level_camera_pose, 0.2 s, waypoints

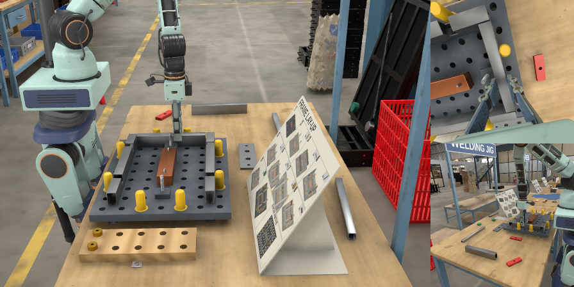R -131 618 1424, 0 100 -1, -1 1 100, 25. Base. Camera 1523, -1 42 91, 100 2 0
R467654606500600499499501600025 B500500500

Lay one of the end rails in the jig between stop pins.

R467654606500600500499500600036
